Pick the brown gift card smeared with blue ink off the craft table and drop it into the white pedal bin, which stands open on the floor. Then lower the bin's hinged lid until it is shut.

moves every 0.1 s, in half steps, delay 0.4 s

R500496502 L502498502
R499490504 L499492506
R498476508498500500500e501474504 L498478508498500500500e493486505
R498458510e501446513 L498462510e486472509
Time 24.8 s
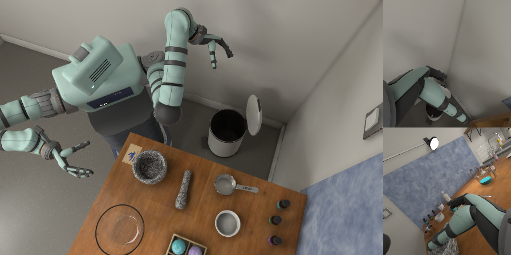C566 R410697308597510522522501403080t513490603i518589604m503590605e290696331 L521682392543566438438471427081t513510603i518411604m503411605e474689346

R496444509498500500500e501428516 L497450512498500500500e481464510
R496438509e502426517 L498444508e477464511
R495428515496500499500e500428520 L502446502e477466509
R492426519494500499500e495434523 L502454498e480472508
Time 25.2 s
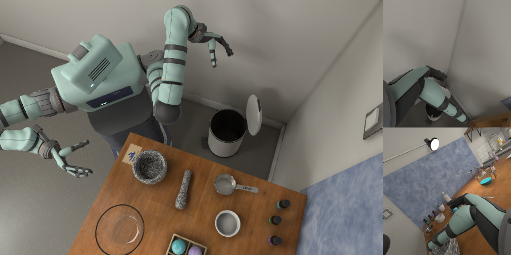C566 R410692309597509522522500403080t513490603i518589604m503590605e290691333 L521677393543565437438471427081t513510603i518411604m503411605e473685348

R489424522493500496500e493440525 L502458498e482472508
R488424526493500496500e491442525 L502458500e482474508
R490426528494500499500e491442523 L502458500e484474509
R491438525494502499500e493442521 L502464498e482480506
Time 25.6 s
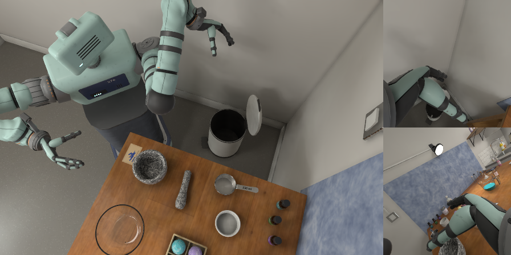C566 R408677312597509522523497403080t513490603i518589604m503590605e289676337 L521666394543565437438471427081t513510603i518411604m503411605e469676351

R495458515e497450516 L503478497502500500500e485490505
Re501474506 L503494497
hold
hold
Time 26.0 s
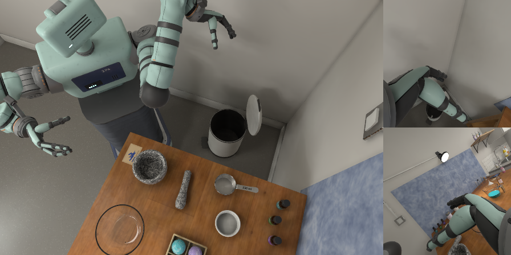C566 R406662317597508521522492403080t513490603i518589604m503590605e287663343 L521657393543565437438471427081t513510603i518411604m503411605e465669353

hold
hold
L506486501500504490500t500497501i500503501m500503500
R499494506 L514476491503508478500t500492501i500509501m500509500
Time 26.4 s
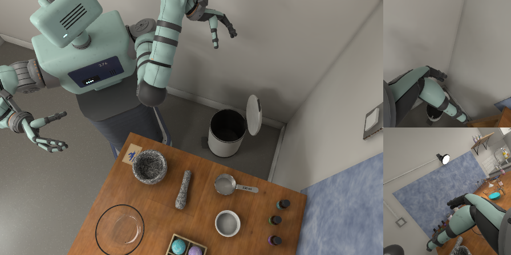C566 R406660317597508521522492403080t513490603i518589604m503590605e287660344 L521657392543566438438471427081t513510603i518411604m503411605e464670353

L514468481506510471500t500488501i500511501m500512500
L508462471512512464500t500488500i500512500m500512500
L498454463517516459500t500489500i500510500m500511500
L489450455520518455500i500504500m500503500
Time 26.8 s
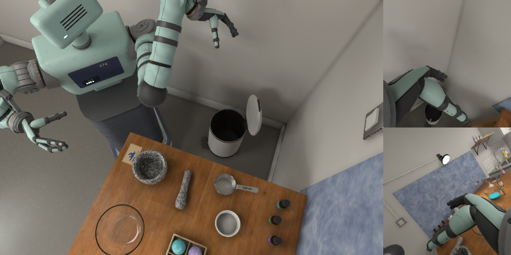C566 R406660318597508521522491403080t513490603i518589604m503590605e286660344 L523654391546563437434477429080t513507604i518415605m503414605e464671353

L477452446524520454500t500498500m500501500e493556494
L466458439526520454500t500495500i500502500m500502500e493562496
L457466432528520457500t501485498i500509499m500506499e486566497
L448474427530520457500t500499500i500501500m500501500e495566503
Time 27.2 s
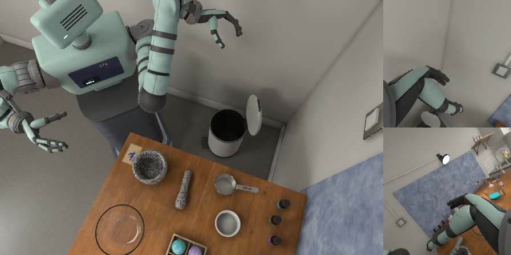C566 R406660317597508521522491403080t513490603i518589604m503590605e286660344 L523645382557555439424508436054t513494605i518428606m503427605e462679351

L441484424532522458500i500499500m500501500e515572507
L437496423531524460500e522572513
L431508422531526462500e525572518
L427518421530526464500t500502500e528568520
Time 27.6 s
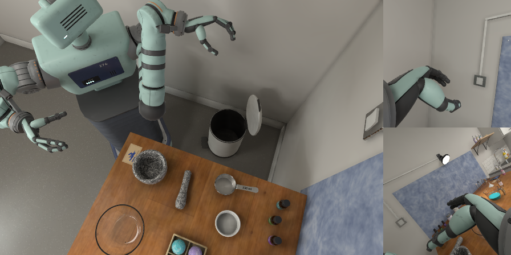C566 R406660318597508521522491403080t513490603i518589604m503590605e286660344 L514637366566548441425547454040t513485604i518433605m504430605e461693351

L426530425528526465500e520568521
L425540429528528467500e521562525
L424550435527528469500e519560527
L427556441526530473500e514558530
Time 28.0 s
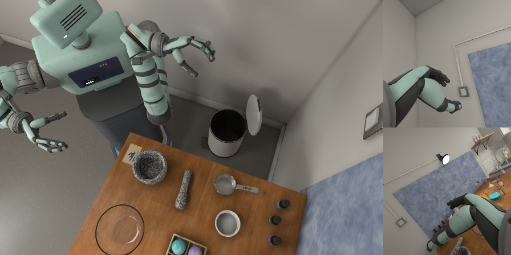C566 R406660318597508521522491403080t513490603i518589604m503590605e286660344 L498639348569542441438576481049t513491605i518430605m504430605e467708354

L427562449524532474500e522552531
L428568456522532476500e523552536
L431576461521532480500e517554536
L432578465520532482500e516550540
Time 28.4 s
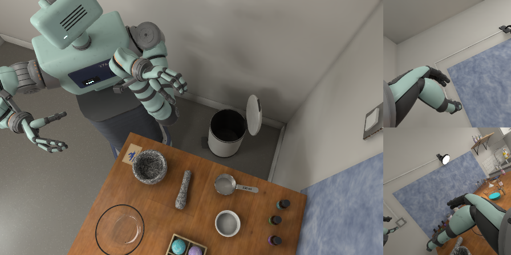C566 R406660317597508521522491403080t513490603i518589604m503590605e286660344 L481650332566538435457590510050t513492605i518430605m504430605e470721360

L433582471520534484500e517548543
L433584479519536486500e521546545
L436588484519536490500e524542548
L439590487516536491500e522542552
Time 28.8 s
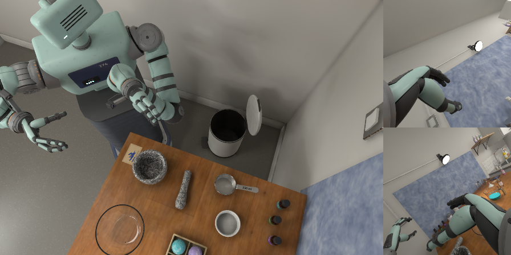C566 R406660318597508521522491403080t513490603i518589604m503590605e286660344 L465666322556539427479592532050t513492605i518430605m504430605e474733368

L442590494515536495500e527538553
L441592498515538497500e536526553
L443594498516538499500e544516552
L447596501516540503500e548510551
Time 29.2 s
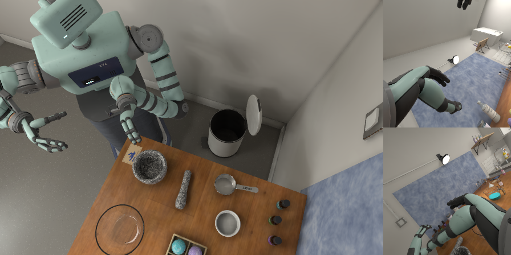C566 R406660318597508521522491403080t513490603i518589604m503590605e286660344 L450687317540545420498588548050t513492605i518430605m504430605e479742379

L451596502515540507500e552504552
L455596499514540511500e551496548
L460594495514540513500e546492541
L467590493513538515500e540490533
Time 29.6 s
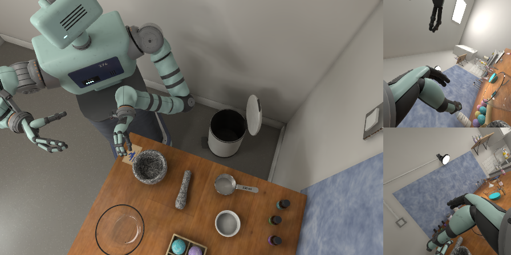C566 R406660318597508521522491403080t513490603i518589604m503590605e286660344 L436708316516554417514582556050t513492605i518430605m504430605e487747390

L478576489511532517500e530490523
L486560487509524514500e519492514
L490544488508518512500e511494506
L494528489504512509500e508494502
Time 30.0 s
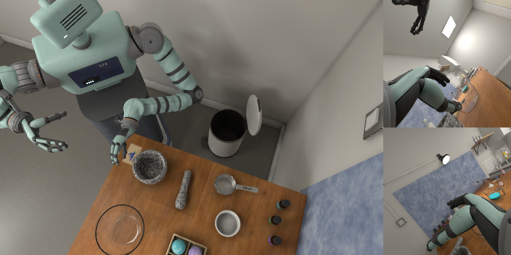C566 R406660318597508521522491403080t513490603i518589604m503590605e286660344 L425730315487562423524578558050t513492605i518430605m504430605e496747399

L499514496501506504500e504496501
Le502498500
hold
hold
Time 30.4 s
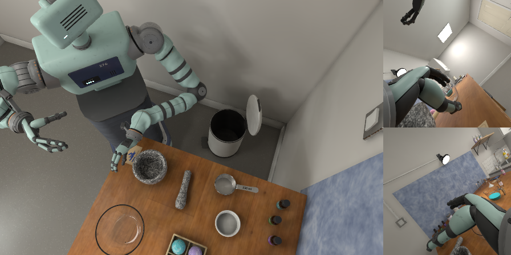C566 R406660318597508521522491403080t513490603i518589604m503590605e286660344 L422741312471564429525577559050t513492605i518430605m504430605e498746401

hold
hold
L502494502
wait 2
L499496504
hold
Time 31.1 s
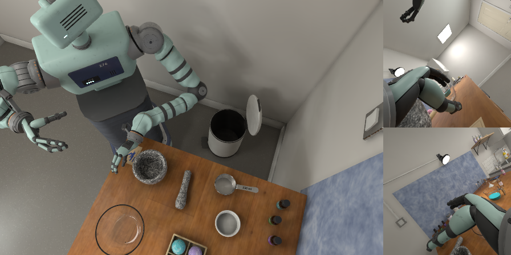C566 R406660318597508521522491403080t513490603i518589604m503590605e286660344 L422742312470564429525577559050t513492605i518430605m504430605e499745401

hold
L505500505
L509502508
L509502508
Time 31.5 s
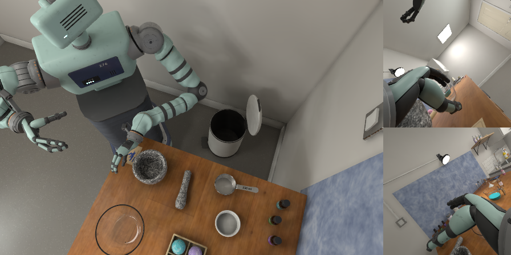C566 R406660318597508521522491403080t513490603i518589604m503590605e286660344 L422741312470564429525577559050t513492605i518430605m504430605e499745401

L507502508
L505504505
L502508502
L500510502
